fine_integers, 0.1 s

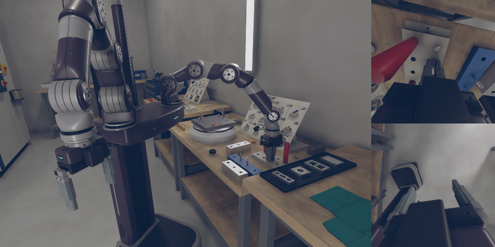R 270 -480 254, 0 0 -100, 0 -100 0, 94. L 556 271 40, 0 0 -100, -61 -79 0, 11. Base. Camera 685 -720 537, -50 81 -30, 86 50 -6
26953,-47968,25431,-31400,-1,29,9400,55564,27091,4014,-29722,10073,-46,1061,0,0,0

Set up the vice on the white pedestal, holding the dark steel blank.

26933,-47967,25437,-31405,-1,13,9400,55559,27042,5221,-29723,10071,-71,0,1,-2,-2
